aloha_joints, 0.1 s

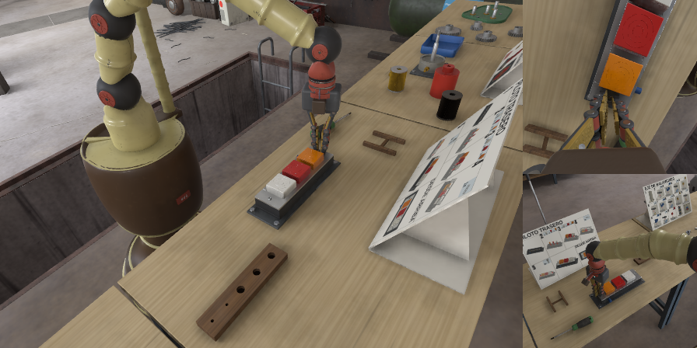R joints -20 18 25 79 0 57 88, 623 211 64, 0 0 -100, -93 -37 0, 8. Torso joints 73. Base. Camera 1005 -461 628, -51 56 -65, 78 62 -8
[-0.343, 0.314, 0.443, 1.378, -0.004, 0.999, 1.536, 0.06, 0.073, 0.000, 0.000, 0.000]

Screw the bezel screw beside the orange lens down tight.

[-0.342, 0.318, 0.443, 1.375, 0.000, 0.994, 1.787, 0.00, 0.073, 0.000, 0.000, 0.000]
